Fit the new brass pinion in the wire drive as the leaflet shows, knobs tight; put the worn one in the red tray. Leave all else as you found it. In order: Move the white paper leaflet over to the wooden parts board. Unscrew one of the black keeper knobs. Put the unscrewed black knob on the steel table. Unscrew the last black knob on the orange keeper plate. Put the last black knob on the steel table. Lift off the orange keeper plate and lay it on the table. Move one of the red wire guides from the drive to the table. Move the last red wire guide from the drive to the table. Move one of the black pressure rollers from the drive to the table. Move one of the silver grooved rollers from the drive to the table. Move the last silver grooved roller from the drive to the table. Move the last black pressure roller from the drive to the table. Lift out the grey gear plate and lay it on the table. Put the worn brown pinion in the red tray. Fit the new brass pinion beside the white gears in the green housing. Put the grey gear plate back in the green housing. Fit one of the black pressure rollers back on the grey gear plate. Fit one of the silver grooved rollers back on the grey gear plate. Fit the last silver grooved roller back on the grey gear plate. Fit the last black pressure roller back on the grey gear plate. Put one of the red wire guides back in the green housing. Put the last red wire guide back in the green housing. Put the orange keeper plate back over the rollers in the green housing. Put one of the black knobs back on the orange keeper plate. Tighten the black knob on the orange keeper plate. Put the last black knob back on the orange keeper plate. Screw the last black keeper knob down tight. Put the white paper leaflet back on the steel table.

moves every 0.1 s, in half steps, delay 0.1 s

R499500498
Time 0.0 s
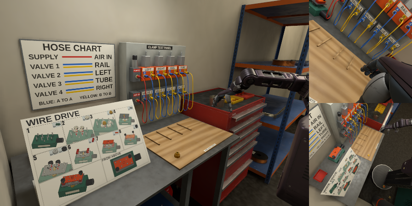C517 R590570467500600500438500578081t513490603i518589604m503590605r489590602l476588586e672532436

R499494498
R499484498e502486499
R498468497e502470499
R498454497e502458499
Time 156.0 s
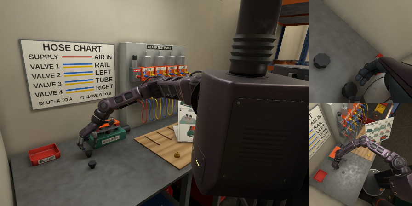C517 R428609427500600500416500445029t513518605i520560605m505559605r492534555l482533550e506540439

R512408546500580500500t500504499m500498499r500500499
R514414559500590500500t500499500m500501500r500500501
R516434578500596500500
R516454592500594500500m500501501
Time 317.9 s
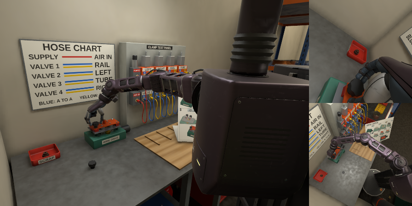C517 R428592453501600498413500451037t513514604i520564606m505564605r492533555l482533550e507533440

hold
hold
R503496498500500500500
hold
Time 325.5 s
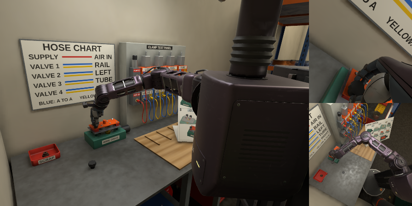C517 R428592453497600499454499589024t511519604i520556606m505556605r492534549l482534544e508530441

R501502494500602497500
R501502494500606497500
R502500496500610497500
R499494498502580499500t503513497i498491498r499501500e411470414
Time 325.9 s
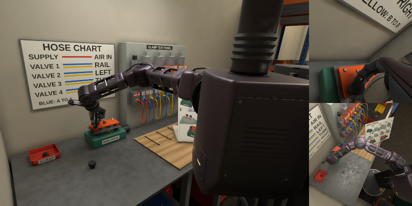C517 R429592452498600501524500597024t512520604i520556606m505556605r492534547l482535543e490525430

R498494497503540500500
hold
hold
Rt505514497r500501499
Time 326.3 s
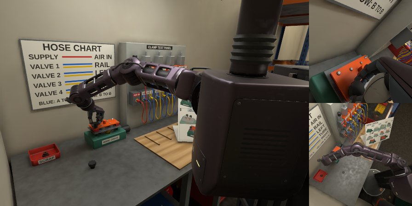C517 R428592453498600503548499588024t511519604i520556606m505556605r491535547l482535543e480521420

R499498496499498498500t503509499i499495499m500496499r500501500
R499498496499492498500t501502500i500499500m500499500r500499500
R499498496497480500500t500498500i500502500m500502500r500499500
R500498497498458501500t500496500i500504500m500504500
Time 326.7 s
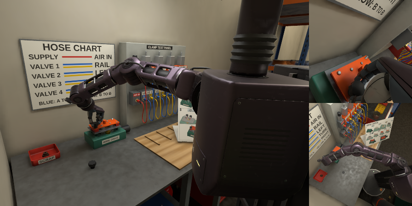C517 R428592453499600502545499589026t511519605i520557606m505557606r491535547l482535543e480521420

R502500496499434498500t500494499i500509499m500507499r500500501l500500501e551482549
R502500496499408498500t501495500m500507500r500499503e584500572
R502498496498392501500t501498500i500504499m500504500r500501504l500499504e601522582
R503496498500382503500t501501500r500499505l500499503e611538579
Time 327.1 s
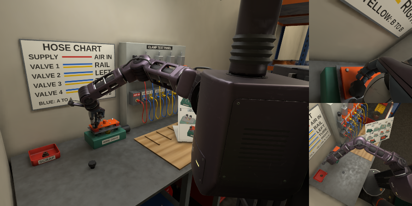C517 R428593452499600501497499600039t511513604i520565605m505564605r491534549l482535544e489519429

R502496499500382503500t501502500i500499500l501498505
R503496500500384500500t501501500r500500502
R502498499500390500500r500500502l501499503
R502498499498402501500
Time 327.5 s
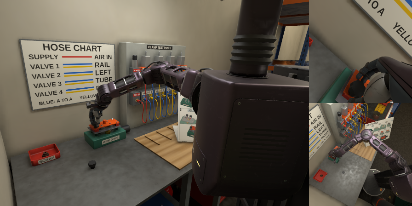C517 R428592452499600499433500574037t512514604i520564605m505565605r491534553l482533548e508524441

R500498500498416501500r500500502
R501498502500424503500
R500498500500426503500r500500501
R500498500501428502500
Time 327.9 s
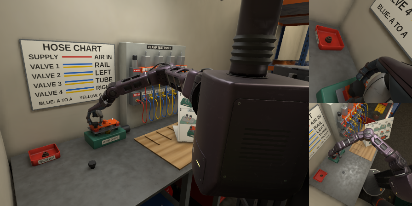C517 R428592452500600498401500516037t512514604i520564605m505564605r492534555l482532550e514526444

R499498498500426500500
R499498498500414500500
R499498498500404500500e429554465
R501498494500426503500
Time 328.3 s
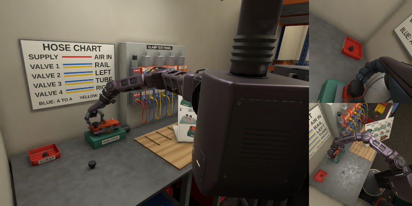C517 R428592453501600498407500463037t512514604i520564605m505564605r492534555l482532550e510530442

R505504494498462501500
hold
hold
hold
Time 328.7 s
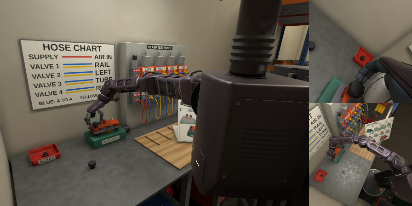C517 R428592452500600497419499441037t512514604i520564605m505564605r492534555l482532550e502536438

R500498497500502500500t500505500i500495500m500495500
hold
R500498497500504500500i500495500m500495500
R503498498500506500500t500504500i500495500m500495500
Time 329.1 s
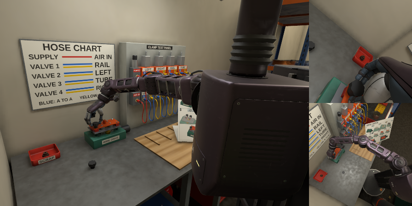C517 R428592452500600497419499442030t512518604i520560605m505560605r492534555l482532550e502536438

R502498496500512500500t500499500i500495500m500495500
R502498496500520500500i500498500m500495500
R502498499500538500500t501503500m500499500
R503498500502558499500t502510498i500498499m500498499r500500499l500500499
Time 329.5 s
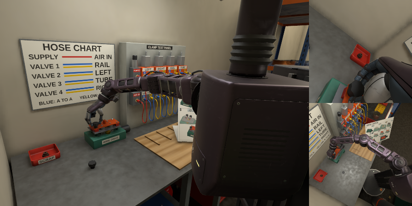C517 R428592452500600497413499451028t512516605i520557605m505556606r492534555l482532550e505535439

R504498499502572499500t502516497i499496499m500497498r500500497l500500498
R504498495501578502500i499494498m500495497l501500498
R501498494500578503500t502514497i499492498m500493497l501500498
R501498494498578501500t502513497r500500498l501501498
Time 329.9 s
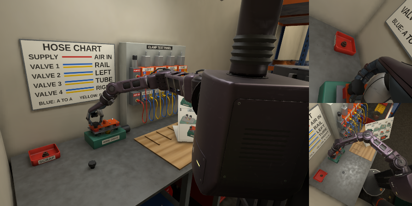C517 R428592453500600498400500497024t511521604i520558605m505557605r492534553l483532548e514532443

R501498494498580501500r500500498l500500498
R499498496500584500500t504513497r500500498l500500498
R499498496500596500500
R499496496500610500500r500500498l500500498
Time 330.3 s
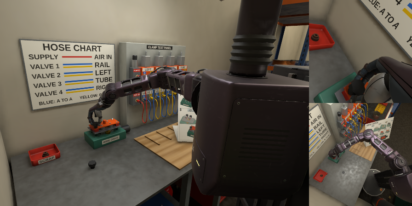C517 R428592452499600498413500550024t511521604i520557605m505557605r492534551l482533546e515530444

R499496496503616500500e433500473
R499498496502616499500
R499498496502608499500t505513497m500493498r500501498l500501499e411484454
R499500496500602497500
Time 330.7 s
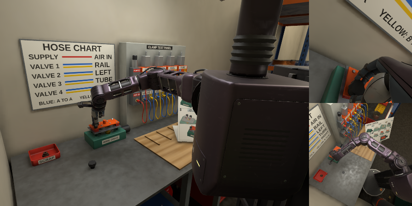C517 R428592452497600500472500596024t511520604i520557605m505557605r492534549l482533544e504530439

R499500496500604497500
R500500497500610497500
R497494500502580499500e412466411
R496494498503540500500
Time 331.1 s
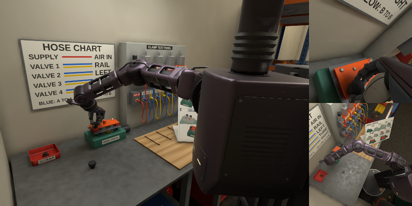C517 R429593452498600501540500592024t513520604i521557605m505557605r492535548l482534543e485523425

hold
hold
hold
R500498497500500500500
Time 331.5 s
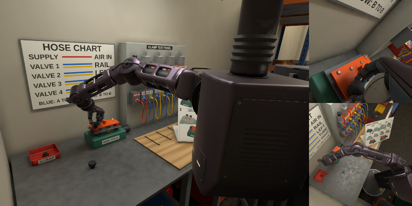C517 R428593452498600502548499588024t511520604i520557605m505557605r492535548l482534543e479521419

hold
Rt506514497r500501499l500501499
hold
Rt504510498i499495499m500495498l500501500
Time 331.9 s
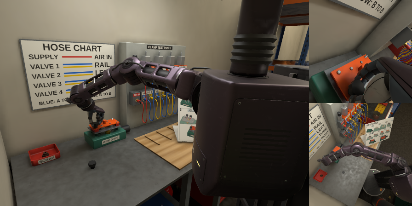C517 R429593452498600502548499588024t512520604i520557605m505557605r492535547l482534543e480521420

R499496498499494498500t501503500i500498500m500499500r500499500l500499501
R498496497499484498500t499499500i500501500m500502500r500499501l500499501
R498496497499462498500t499497500i500503500m500504500
R500498497499438498500t500495500i500506500m500506500e543484545
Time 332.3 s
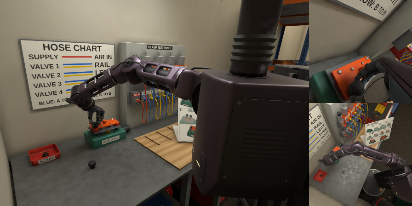C517 R428592452498600502541499591027t511518605i520558605m505558605r492534548l481534543e480520420

R502498496500412500500t501495500i500506500m500506500r500500503l500500502e578498572
R502498496498394501500t501497500e600524585
R503498498498384501500t501499500r499501504l501499505e614542582
R503496500501384502500r500500504
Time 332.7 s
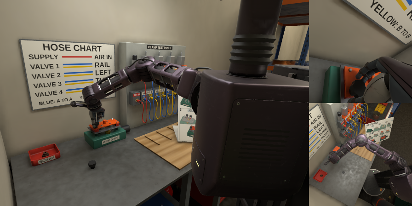C517 R428593452498600500481500598038t512514605i520564605m505564605r492534550l481534545e493520432

R503496500501384502500r500499504
R502498499498386501500m500499500
R502498499498398501500r500500502l500500501
R501498502498416501500r500500501l500500501
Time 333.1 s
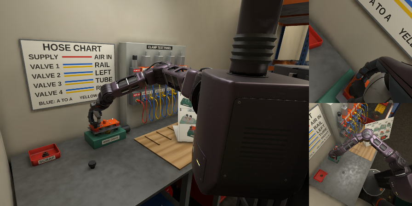C517 R428592452499600498417500556038t512514605i520564605m505564605r492534554l482533549e511524442

R501498502500424500500l500500501
R500498500501426502500
R500498500500426503500
R500498500498426501500
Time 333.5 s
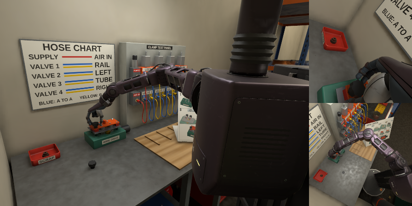C517 R428592452500600498400500507038t512514605i520564605m505564605r492534555l482533550e514526444

R499498498500416500500e462548483
R498498497500406500500
R502502496498420501500
R500498493500454503500
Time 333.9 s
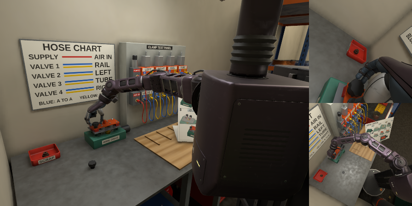C517 R428592453501600498409500459038t512514605i520564605m505564605r492534555l482533550e507534441

hold
hold
hold
Rt500505500i499495500m500495500
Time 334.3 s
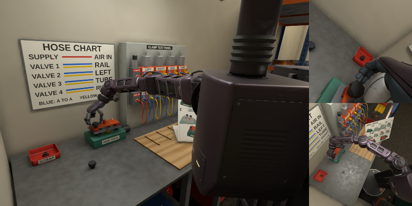C517 R428592452501600498419499441038t512514605i520564605m505564605r492534555l482533550e502536438

R502498499500502500500
R503498498500504500500t500505500i500495500m500495500
R503498498500506500500t500505500i500495500m500495500
R502498496500510500500t500500499i500495500m500495500
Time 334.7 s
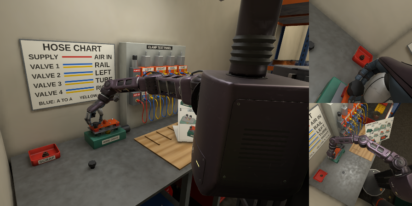C517 R428592452501600497418499443028t512518605i520559605m505559605r492534555l482533550e502536438

R500498497500520500500i500495500m500495500
R502498499500540500500t501505499i500499499m500498499
R504498499500558500500t502512498i499498499m500497498r500500499l500500499
R504498499500572500500t502517497i499496499m500496498r500500497l501500498
